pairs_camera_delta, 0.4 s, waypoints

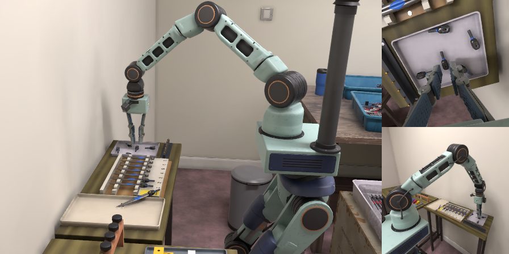R -217 46 1726, -3 91 42, -99 -7 8, 18. Base. Camera 1471, 4 -94 -33

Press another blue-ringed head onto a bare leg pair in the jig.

position x=+0 y=+16 z=+4 rotation rx=+0.1 ry=-0.3 rz=+0.0 | base forward=+0 left=+0 turn_left=+0.0
